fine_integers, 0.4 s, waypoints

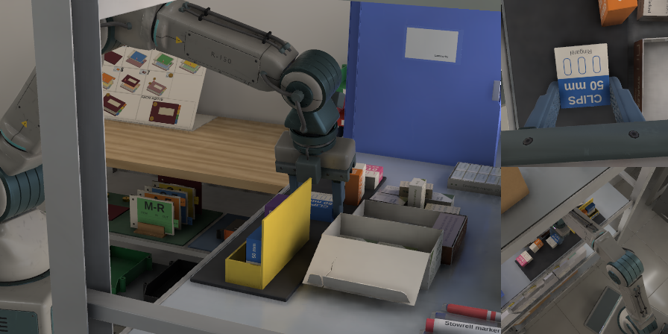R 616 -120 23, 7 30 -95, 97 -23 0, 51. Base. Camera 662 -1321 498, -12 94 -33, 99 13 2
61588,-11978,2319,-22927,-18144,-3636,5144,0,0,0

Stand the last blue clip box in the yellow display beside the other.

61511,-12031,3754,-22971,-18213,-3746,4515,-3,0,0
